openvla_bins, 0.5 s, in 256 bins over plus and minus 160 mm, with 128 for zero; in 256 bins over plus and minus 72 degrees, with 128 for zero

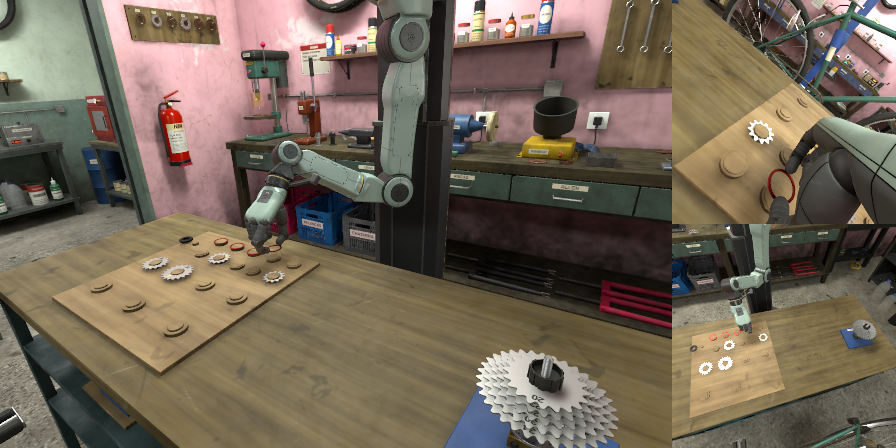R -169 68 966, 4 94 35, -48 33 -81, 20, tips 22 29 129, 23 83 131, 8 52 82, -14 50 72. Base. Camera 450, -5 -93 -37

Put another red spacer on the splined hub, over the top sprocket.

181 129 48 128 129 129 11 128 128 128 128 128 128 128 128 128 128 128 128 128 128 128
